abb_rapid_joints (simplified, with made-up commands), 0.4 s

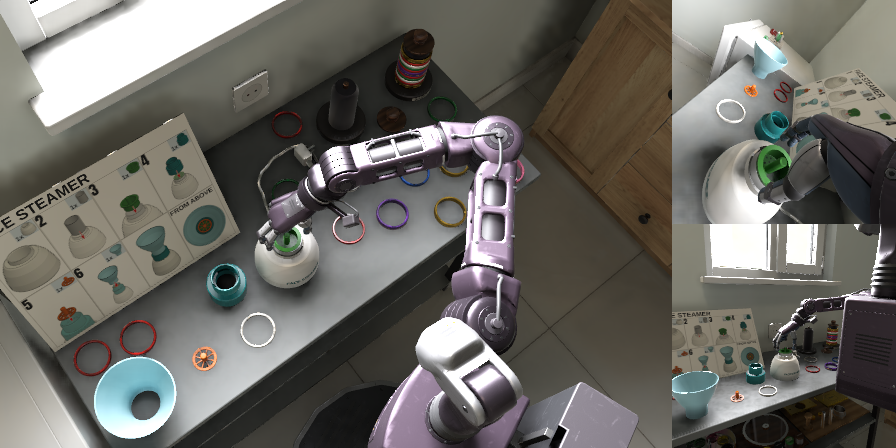R joints 107 71 -111 119 100 -46 -11, 438 -187 125, 0 3 -100, 58 81 2, 65, tips 13 2 105, 20 78 106, 5 79 106, -8 34 51, -18 34 46. Torso joints 611. Base. Camera 167 222 1306, 16 -37 -91, -84 -53 7
MoveAbsJ [107.2,71.0,-110.6,118.9,100.3,-46.0,-10.6], v10, fine, tool0;
g_MoveTo 64.5;
Set_thumb [12.6,1.6,105.1];
Set_index [20.4,78.2,105.9];
Set_middle [5.1,79.2,105.6];
Set_ring [-8.1,33.9,51.2];
Set_little [-18.3,33.7,46.4];
Set_torso [611.0];
Set_base [0.0,0.0,0.0];

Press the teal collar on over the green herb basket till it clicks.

MoveAbsJ [108.7,71.0,-109.3,118.7,101.9,-48.2,-10.5], v40, fine, tool0;
g_MoveTo 70.3;
Set_thumb [12.5,-2.9,104.6];
Set_index [19.4,80.3,105.8];
Set_middle [5.1,81.2,105.4];
Set_ring [-8.1,33.8,54.2];
Set_little [-18.3,33.5,48.2];
Set_base [-0.1,-0.1,0.0];
